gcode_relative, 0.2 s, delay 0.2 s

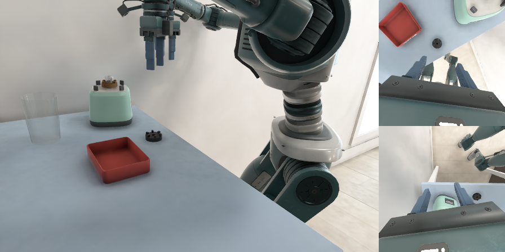R 425 -181 214, -1 -1 -100, -86 52 1, 60. L 380 64 220, 0 0 -100, 0 -100 0, 72. Base. Camera 142 780 330, 17 -91 -37, -98 -20 4

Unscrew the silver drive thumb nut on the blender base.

T1 G91 G1 X30.7 Y37.5 Z-1.4
T2 G91 G1 X-10.5 Y16.0 Z-4.4 A0.0 B0.0 C0.0 S67.4
